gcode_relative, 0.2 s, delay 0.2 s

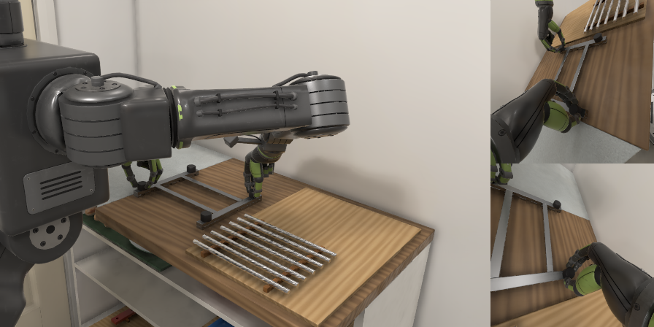R 550 -80 33, 0 0 -100, 57 82 0, 18, tips 15 30 124, 24 64 125, 6 63 125, -10 41 58, -21 41 52. L 380 153 34, 0 0 -100, -69 72 0, 18, tips 16 -31 123, 24 -63 125, 6 -65 124, -10 -40 59, -21 -40 54. Base. Camera -285 -731 524, 72 59 -37, 65 -76 4

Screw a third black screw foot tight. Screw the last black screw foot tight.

T1 G91 G1 X-0.4 Y-0.3 Z0.3 A-0.1 B0.0 C-7.9 S3.8
T2 G91 G1 X0.4 Y0.3 Z-0.4 A-0.1 B0.0 C-8.3 S3.2
T2 M100 (little) -0.4 -0.9 -1.0
